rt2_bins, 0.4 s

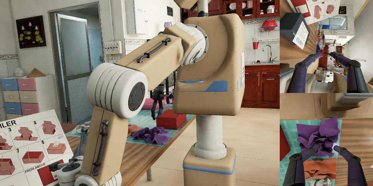R 336 -285 931, 10 13 -99, 8 99 14, 39, tips 0 -28 146, 0 27 147. L 313 361 1000, 49 -87 -7, 10 -3 99, 26, tips 0 22 146, 0 -21 147. Base. Camera -160 959 1287, 42 -89 -16, -91 -42 -7

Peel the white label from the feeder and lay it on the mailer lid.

0 128 128 128 128 128 128 176 128 128 128 128 128 128 134 124 104 128 128 124 202 128 128 128 128 128 128 128 128 128
